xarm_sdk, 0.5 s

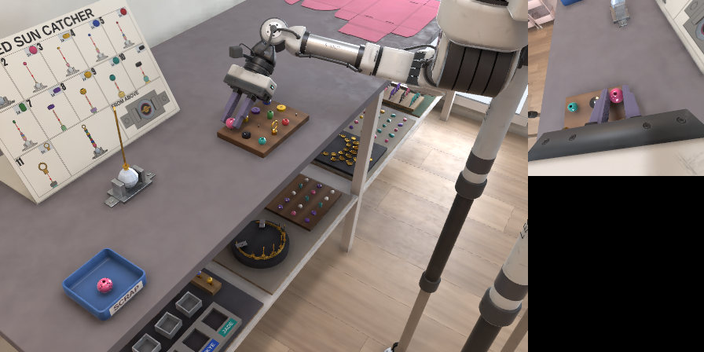R 658 -228 43, 33 67 -67, 89 -45 -1, 23. Camera 448 711 696, 10 -75 -65, -99 -16 3
arm.set_servo_cartesian([657.7, -228.3, 42.5, -179.4, -48.1, 62.6])
arm.set_gripper_position(177)

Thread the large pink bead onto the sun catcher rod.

arm.set_servo_cartesian([686.6, -190.1, 125.1, -179.4, -48.1, 62.7])
arm.set_gripper_position(0)
